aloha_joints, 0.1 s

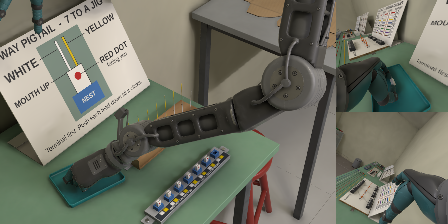R joints 8 7 -26 129 -8 -75 19, 517 -79 404, 40 8 -91, 90 16 41, 96, tips 15 -12 123, 21 106 124, 4 106 125, -13 107 122. L joints 26 25 -74 72 6 -19 80, 462 12 10, -7 -47 -88, -99 14 0, 9, tips 18 -29 107, 18 -63 108, 6 -44 65, -10 -42 58. Torso joints 544. Base. Camera 830 818 941, -47 -61 -64, -79 62 -1
[0.455, 0.436, -1.299, 1.265, 0.113, -0.337, 1.402, 0.10, 0.018, -0.029, 0.107, 0.018, -0.063, 0.108, 0.006, -0.044, 0.065, -0.010, -0.042, 0.058, 0.147, 0.130, -0.453, 2.258, -0.142, -1.311, 0.328, 1.00, 0.015, -0.012, 0.123, 0.021, 0.106, 0.124, 0.004, 0.106, 0.125, -0.013, 0.107, 0.122, 0.544, 0.000, 0.000, 0.000]

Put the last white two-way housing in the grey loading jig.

[0.448, 0.433, -1.296, 1.217, 0.139, -0.235, 1.409, 0.06, 0.018, -0.031, 0.106, 0.018, -0.060, 0.107, 0.006, -0.044, 0.066, -0.010, -0.042, 0.059, 0.147, 0.130, -0.453, 2.258, -0.142, -1.311, 0.328, 1.00, 0.015, -0.012, 0.123, 0.021, 0.106, 0.124, 0.004, 0.106, 0.125, -0.013, 0.107, 0.122, 0.544, 0.000, 0.000, 0.000]
